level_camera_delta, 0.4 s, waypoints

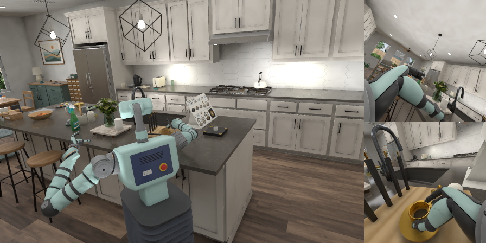R -201 734 2036, -76 61 20, 26 0 97, 29, tips 12 10 105, 14 67 105, 5 37 54. L -667 525 1407, 42 6 91, 81 42 -40, 81, tips 13 10 103, 18 -89 104, 3 -89 105. Base. Camera 786, -2 31 95, 100 6 0

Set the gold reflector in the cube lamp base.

R520441469500520500485t504528493i503472493m500501498 L500500499500500500500 B500500500
